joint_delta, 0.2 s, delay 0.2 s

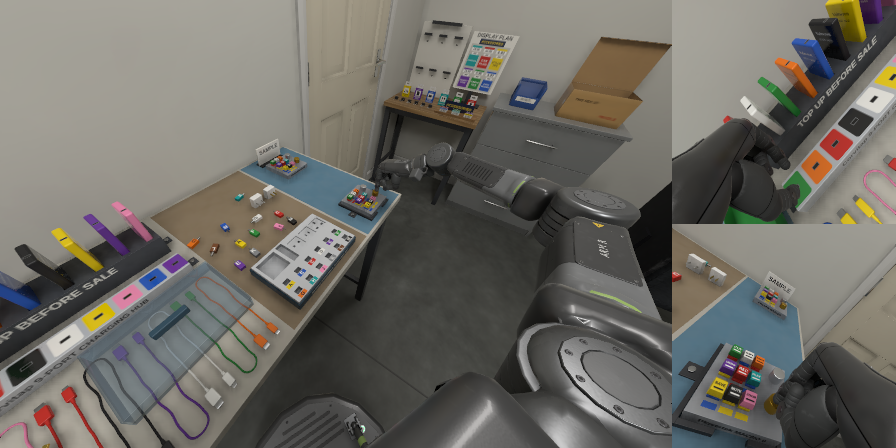R joints 80 73 -83 71 124 -37 -41, 582 -480 56, 21 17 -96, 91 32 26, 0, tips 21 44 80, 17 49 125, 6 44 74, -10 41 66, -22 39 60. L joints 124 107 -107 127 70 -72 33, 363 461 124, 0 0 -100, -98 -20 0, 10, tips 15 -29 124, 16 -64 125, 6 -43 74, -10 -40 66, -21 -39 60. Torso joints 219. Base. Head -29 40. Camera 122 -41 507, 59 -37 -72, -47 -88 5

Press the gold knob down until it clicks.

R472486510475523509466500t500501500i500499499m500500500r500500500l500500500 L499498499499499501501501t500500500i500500500m500500500r500500500l500500500 B500500500
